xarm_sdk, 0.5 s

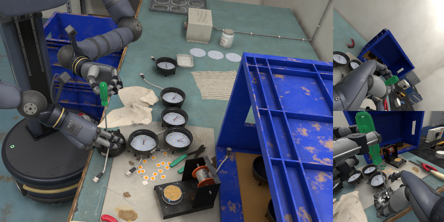R 590 -40 78, -7 70 -71, 99 10 0, 94, tips 15 -8 124, 24 102 125, 7 101 125, -10 40 66, -22 39 60. L 587 -35 234, 85 -53 2, -53 -85 -2, 14, tips 15 -30 124, 24 -60 125, 8 -60 125, -10 -43 56, -22 -42 51. Camera 1139 -360 743, -52 53 -67, 65 75 9
right.set_servo_cartesian([590.5, -40.2, 77.6, 179.7, -44.9, 96.0])
right.set_gripper_position(836)
right.move_thumb(14.9, -7.6, 124.1)
right.move_index(23.7, 102.1, 125.2)
right.move_middle(6.7, 101.4, 125.4)
right.move_ring(-9.9, 39.9, 66.1)
right.move_little(-21.6, 38.7, 60.0)
left.set_servo_cartesian([587.4, -34.9, 233.9, -36.4, -88.5, -175.5])
left.set_gripper_position(128)
left.move_thumb(15.3, -30.1, 123.8)
left.move_index(24.1, -59.5, 125.0)
left.move_middle(7.7, -59.6, 124.9)
left.move_ring(-10.4, -42.7, 56.1)
left.move_little(-22.2, -42.3, 50.8)

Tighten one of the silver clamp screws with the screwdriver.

right.set_servo_cartesian([587.6, -31.7, 53.6, 179.9, -44.9, 97.0])
right.set_gripper_position(850)
right.move_thumb(15.0, -12.0, 123.3)
right.move_index(23.5, 105.5, 124.5)
right.move_middle(6.6, 106.5, 125.0)
right.move_ring(-10.0, 40.0, 66.2)
right.move_little(-21.3, 38.6, 60.0)
left.set_servo_cartesian([586.4, -32.7, 230.6, -46.2, -88.7, -165.7])
left.set_gripper_position(3)
left.move_thumb(16.9, -63.5, 109.5)
left.move_index(20.7, -42.2, 117.9)
left.move_middle(5.8, -45.4, 118.5)
left.move_ring(-10.6, -43.0, 56.0)
left.move_little(-21.8, -42.3, 50.7)
